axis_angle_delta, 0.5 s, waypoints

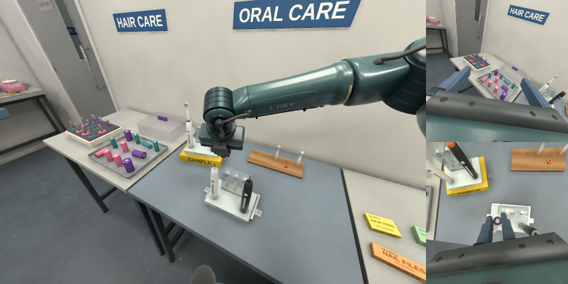R 494 -57 223, 44 -12 -89, -25 -97 1, 18. L 413 464 392, 97 11 -19, 12 -99 4, 110. Base. Head -3 34. Camera 118 -5 521, 82 -4 -57, -5 -100 0

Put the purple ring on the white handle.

right position: -1.7 2.9 -0.6; rotation: -0.35 -0.20 -0.92 0.3; gripper: 1.6
left position: 0.0 0.0 0.0
base: 0.0 0.0 0.0
